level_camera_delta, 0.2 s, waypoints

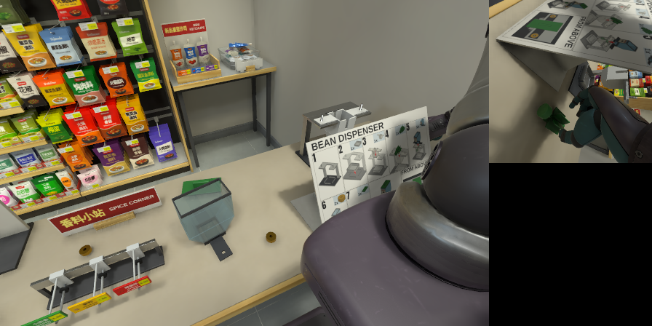R 578 511 681, 7 85 52, -98 15 -12, 31, tips 15 15 124, 15 78 125, 7 44 74, -10 40 66, -21 39 59. Base. Camera 1419, -4 63 77, 100 6 0

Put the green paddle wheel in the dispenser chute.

R503518495500500500499t500500500i500500500m500500500r500501500l500500499 B499500500
